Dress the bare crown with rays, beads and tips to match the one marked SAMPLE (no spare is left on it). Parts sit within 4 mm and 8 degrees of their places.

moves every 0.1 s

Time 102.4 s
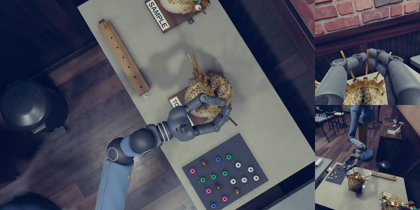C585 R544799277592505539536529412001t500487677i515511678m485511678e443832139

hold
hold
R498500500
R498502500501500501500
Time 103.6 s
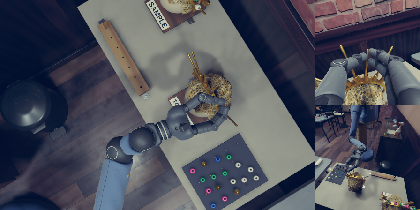C585 R543803278592506539536530412001t500487677i515511678m485511678e441833140

R499500499
R499500500e503498500
R499500500
R499500500
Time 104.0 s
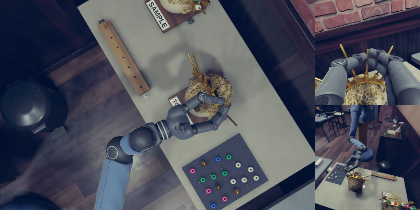C585 R543803278592506539536530412001t500487677i515511678m485511678e442833140

R498502500
R498503500
R498504500
R498504500
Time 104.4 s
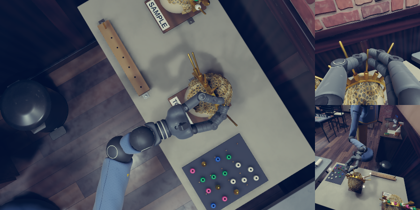C585 R543806278592506539536530412001t500487677i515511678m485511678e441834140

R497503500
R497503500
R498503500
R498503501
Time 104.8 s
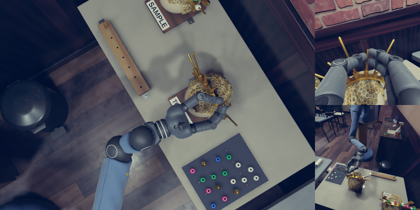C585 R542808279592506539536530412001t500487677i515511678m485511678e440834140

R498502500
R498501500
hold
hold
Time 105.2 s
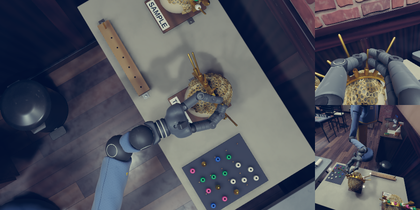C585 R542809279592506539536530412001t500487677i515511678m485511678e439834141

Rt500508497
Rt500504499i500497499m500497499
R499498499t500499500i500501500m500501500
Rt500498500i500502500m500502500
Rt500497500i500503500m500503500
Rt500496500i500504500m500504500
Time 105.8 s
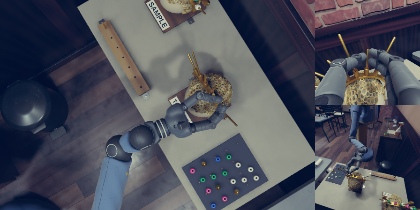C585 R542809279592506539536530412006t500485677i515513678m485513678e439834141

Rt500494500i500506500m500506500
hold
hold
Rm500501500
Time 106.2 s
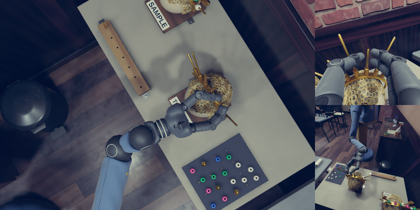C585 R542809279592506539536530412017t500479677i515519678m485519678e439834141

hold
hold
R487497493e498502494
R473497489e493506489
R463500492500498499500e488509488
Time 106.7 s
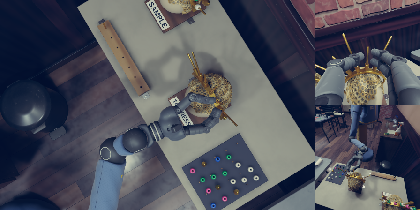C585 R535809277591506540537530412017t500479677i515519678m485519678e438835138

R459504499500496498500e486509490
R458511512499494497500e488507493
R459519523498492497500e492505496
R460522529498490497500e494504498
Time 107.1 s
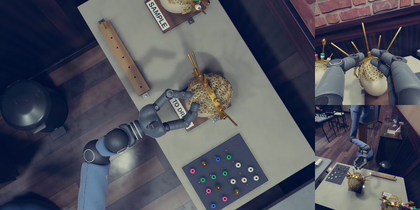C585 R518815284587504549546527415017t500479677i515519678m485519678e433839135

R461522529498489497500e495503497
R461521529498489496500e496501498
R460521529498489496500e497501500
R461521529498489497500e498501502
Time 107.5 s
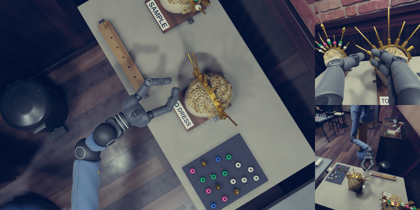C585 R504823295581501559557523421017t500479677i515519678m485519678e430840135

R460521529498489497500e498501503
R461521529498489497500e498500504
R460521529498489497500e498500506
R461521529498489497500e499500508
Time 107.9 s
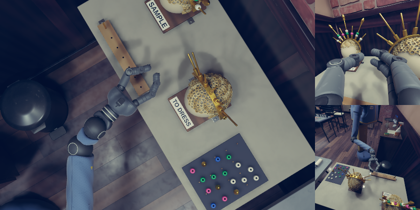C585 R486834310570500571570517431017t500479677i515519678m485519678e428841137

R461521529498489497500e499499509
R461521530498489497500e499499511
R461520529498489497500
R461521529498489497500
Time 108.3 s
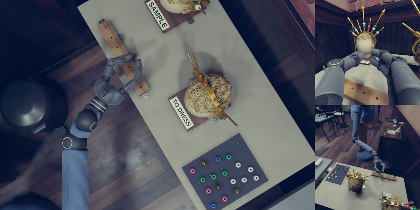C585 R469844323559499581581511442017t500479677i515519678m485519678e426841142

R461520529498489497500
R461520529498489496500e499496517
R461520529498489496500
R462521530497488497500
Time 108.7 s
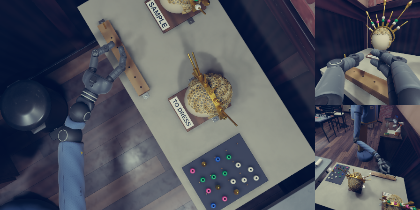C585 R453853336546498589589505454017t500479677i515519678m485519678e423840149

R463521529497489498500
R467517528498490498500
R473514527498492498500e498494525
R487508527499495498500
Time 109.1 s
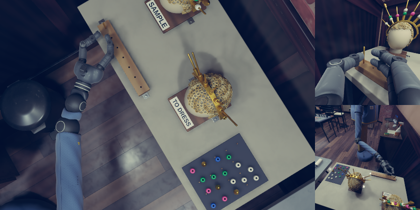C585 R440861348535499594594501465017t500479677i515519678m485519678e421839158

R498503527499497499500
R504500524
R505498518
R503497510
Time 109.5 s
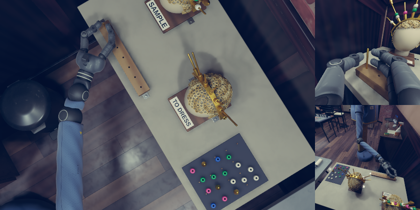C585 R442862358533500594594500467017t500479677i515519678m485519678e419837168

hold
hold
hold
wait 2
R499498500t500506500i500494500m500494500
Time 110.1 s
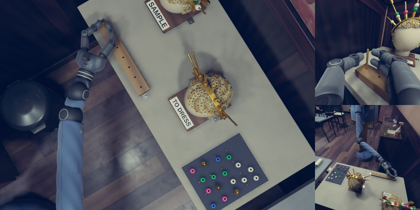C585 R442862358533500594594500467017t500479677i515519678m485519678e419836169

hold
Rt500506500i500494500m500494500
Rt500506500i500494500m500494500
Rt500506500i500494500m500494500
